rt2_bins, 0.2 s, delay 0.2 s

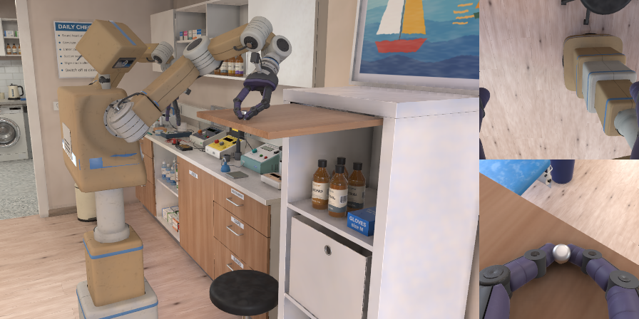R 236 -584 1434, -63 -41 -66, -54 84 0, 2, tips 0 -8 146, 0 11 147. L 351 279 1297, 0 0 -100, 0 -100 0, 126, tips 0 75 146, 0 -74 147. Camera -286 -1518 1578, 46 85 -24, 88 -48 0

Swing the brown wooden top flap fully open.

0 129 128 136 127 136 129 255 128 128 128 128 128 128 128 128 128 128 128 128 0 128 128 128 128 128 128
